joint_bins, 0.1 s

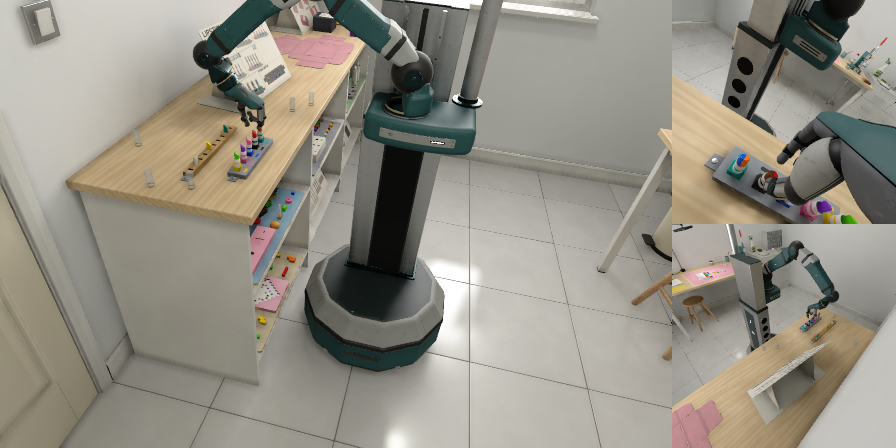R joints 80 46 85 83 -162, 110 -447 892, -18 -4 -98, 8 100 -6, 12, tips 15 27 125, 15 66 126, 7 44 74. Torso joints 619. Base. Camera 1305 57 1526, -77 -14 -62, -23 97 6

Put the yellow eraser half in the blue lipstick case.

126 124 131 116 157 33 128 128 128 128 128 128 128 128 128 128 128 128 128
